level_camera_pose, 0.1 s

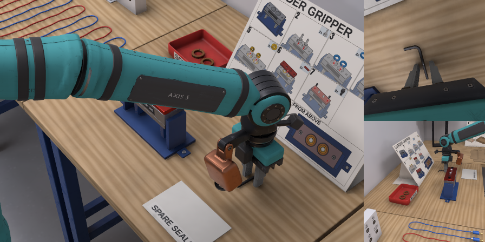R 151 943 798, 0 100 0, 57 0 -82, 26. Camera 956, 0 70 72, 100 0 0
R538736450500600500557500418026

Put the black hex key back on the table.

R538734450
